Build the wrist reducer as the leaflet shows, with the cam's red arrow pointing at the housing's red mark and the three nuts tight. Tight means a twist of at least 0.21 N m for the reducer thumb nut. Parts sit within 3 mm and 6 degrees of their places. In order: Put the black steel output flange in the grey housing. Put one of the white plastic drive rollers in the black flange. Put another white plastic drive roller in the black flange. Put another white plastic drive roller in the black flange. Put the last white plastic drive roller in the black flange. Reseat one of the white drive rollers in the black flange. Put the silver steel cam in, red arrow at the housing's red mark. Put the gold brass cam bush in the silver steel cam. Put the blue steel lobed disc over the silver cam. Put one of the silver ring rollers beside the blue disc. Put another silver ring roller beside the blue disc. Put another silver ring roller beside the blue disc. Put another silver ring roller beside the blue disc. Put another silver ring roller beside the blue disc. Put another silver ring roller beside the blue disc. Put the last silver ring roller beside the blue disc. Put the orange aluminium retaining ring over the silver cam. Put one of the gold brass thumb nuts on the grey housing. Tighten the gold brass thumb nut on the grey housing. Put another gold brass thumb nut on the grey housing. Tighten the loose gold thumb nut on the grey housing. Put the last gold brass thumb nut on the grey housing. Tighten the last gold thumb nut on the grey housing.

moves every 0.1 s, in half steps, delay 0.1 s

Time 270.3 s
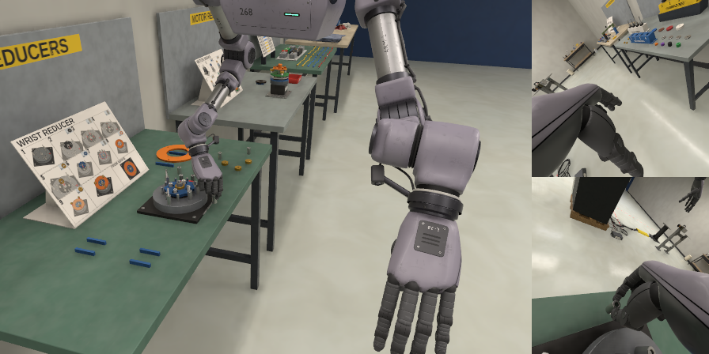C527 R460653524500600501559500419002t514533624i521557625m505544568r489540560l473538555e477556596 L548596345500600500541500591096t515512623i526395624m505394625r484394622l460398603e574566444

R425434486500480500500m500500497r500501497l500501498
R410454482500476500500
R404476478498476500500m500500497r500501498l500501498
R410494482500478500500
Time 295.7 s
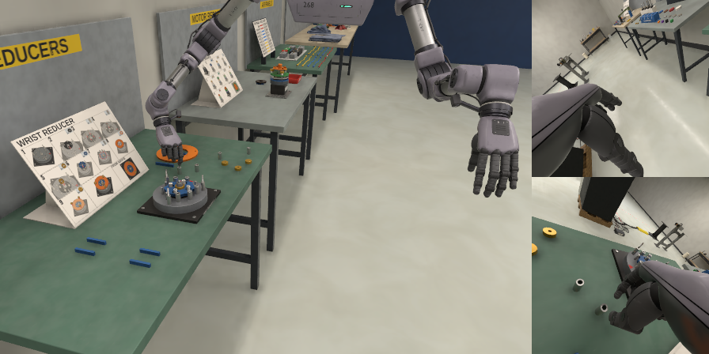C527 R418656584500600500557500418012t516528624i522565625m505544574r489540566l473537559e443555647 L623596446500600500524500597096t515512623i526395624m505394625r484394622l460398603e632566548

R510530511
R510534509
R505532505
R502518500
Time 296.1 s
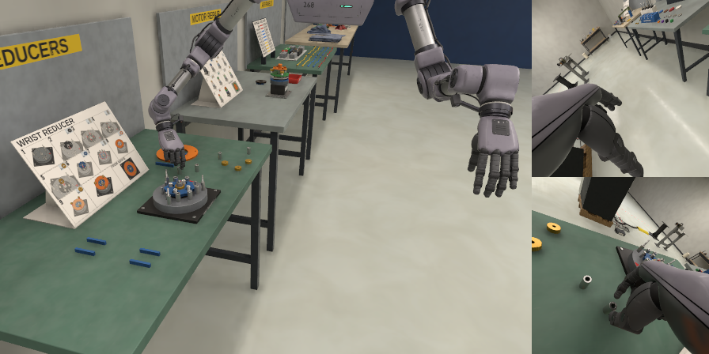C527 R420663586500600500557500418012t516528624i522565625m505544574r489540566l473537559e447559643 L623596446500600500524500597096t515512623i526395624m505394625r484394622l460398603e632566548

hold
hold
hold
Ri500499500
Rt500503500i500496500
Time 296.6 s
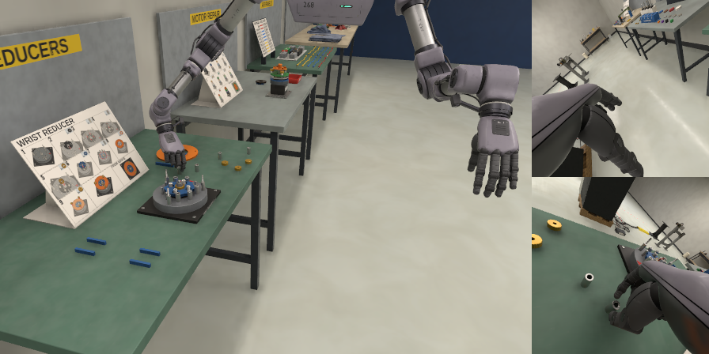C527 R420663586500600500557500418012t516528624i522565625m505544574r489540566l473537559e447560643 L623596446500600500524500597096t515512623i526395624m505394625r484394622l460398603e632566548

Ri500495500
Ri500495500
Rt499503500i499495500
Ri499495500
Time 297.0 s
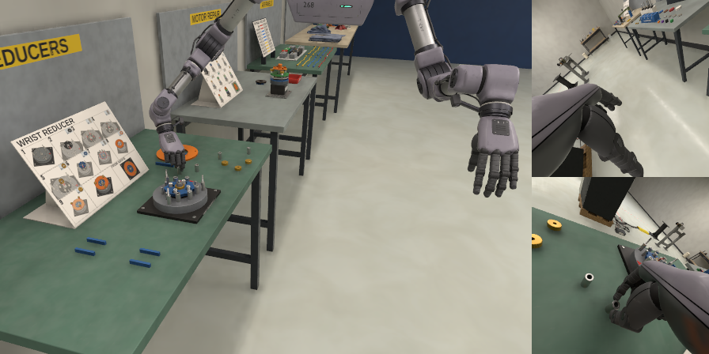C527 R420663586500600500557500418006t515530624i522559626m505544574r489540566l473537559e447560643 L623596446500600500524500597096t515512623i526395624m505394625r484394622l460398603e632566548

Rt500503501i500497500
Rt501501500i500497499
Rt501506498i499493497m500500498r500500499l500500499
Rt501510496i499489495m500500497r500500497l500500497
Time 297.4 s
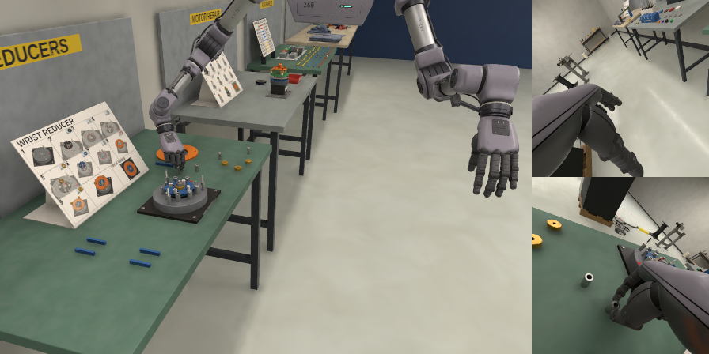C527 R420663586500600500557500418005t515531624i521557626m505544574r489540566l473537559e447560643 L623596446500600500524500597096t515512623i526395624m505394625r484394622l460398603e632566548

R500498498t501511497i499490496m500500497
R505478487500506500500t502512497m500500497r500500497
R513458474500514500500m500500497r500500497l500500498
R526448455500524500500i499490497m500500497l500500498
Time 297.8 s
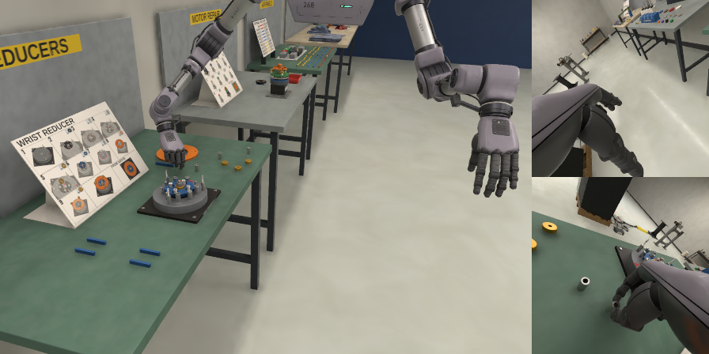C527 R421659583500600500553501415003t514532624i521557625m505544570r489540562l473537556e446557647 L623596446500600500524500597096t515512623i526395624m505394625r484394622l460398603e632566548

R537448435500534500500t502510497m500500497r500500497l500500498
R544452424498538500500i499489496m500500497r500501497l500501498
R544456424498538500500
R542462424498540500500m500500497r500501498l500501498
